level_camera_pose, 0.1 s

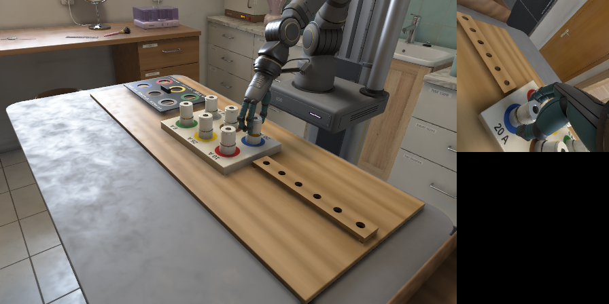R 77 329 679, 2 100 2, -63 3 -78, 45, tips 12 11 105, 20 68 106, 5 69 105. Base. Camera 408, 2 52 86, 100 -4 0
R519582420502600502437503422045t500500500i500500500m500500500 B500500500

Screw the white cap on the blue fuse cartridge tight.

R519580419500600500484500401046
